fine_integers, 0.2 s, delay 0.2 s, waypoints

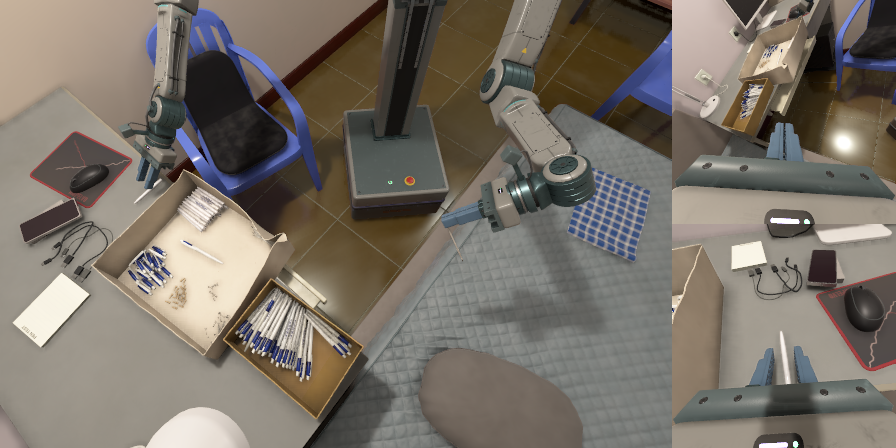R 430 -839 43, 52 -54 -66, -72 -69 0, 28. L 698 -99 227, 2 -82 -57, -78 34 -52, 2. Camera 960 -342 850, -40 2 -92, 8 100 -1
42980,-83930,4297,23887,-10251,10814,2773,69769,-9948,22741,10924,-22386,11819,161

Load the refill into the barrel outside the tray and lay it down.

43550,-84501,1643,24332,-9500,11117,2773,69722,-10010,22762,10998,-22350,11766,0
